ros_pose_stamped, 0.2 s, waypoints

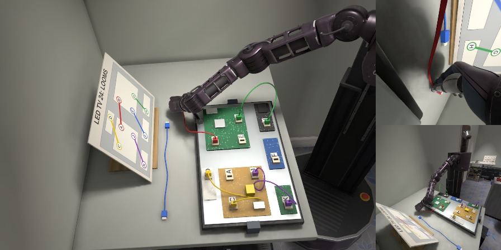R 292 -659 16, -71 -26 -65, 53 -81 -24, 0, tips 14 36 106, 17 45 106, 6 37 55, -8 33 50, -18 34 45. Base. Camera 1019 -71 1040, -50 -38 -78, -55 83 -6
pose: {position: {x: 0.2920, y: -0.6589, z: 0.0156}, orientation: {x: 0.857, y: 0.304, z: -0.416, w: 0.007}}
gripper: {position: 0.0000}
thumb: {thumb_x: 0.0145, thumb_y: 0.0363, thumb_z: 0.1056}
index: {index_x: 0.0168, index_y: 0.0453, index_z: 0.1063}
middle: {middle_x: 0.0055, middle_y: 0.0369, middle_z: 0.0554}
ring: {ring_x: -0.0079, ring_y: 0.0334, ring_z: 0.0500}
little: {little_x: -0.0177, little_y: 0.0335, little_z: 0.0451}
base: {forward: 0.0000, left: 0.0000, turn_left: 0.000}

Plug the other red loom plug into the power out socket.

pose: {position: {x: 0.2918, y: -0.6588, z: 0.0134}, orientation: {x: 0.856, y: 0.307, z: -0.415, w: 0.006}}
gripper: {position: 0.0003}
thumb: {thumb_x: 0.0136, thumb_y: 0.0477, thumb_z: 0.1014}
index: {index_x: 0.0163, index_y: 0.0315, index_z: 0.1011}
middle: {middle_x: 0.0055, middle_y: 0.0379, middle_z: 0.0531}
ring: {ring_x: -0.0080, ring_y: 0.0334, ring_z: 0.0492}
little: {little_x: -0.0176, little_y: 0.0339, little_z: 0.0434}
base: {forward: -0.0001, left: -0.0001, turn_left: -0.001}
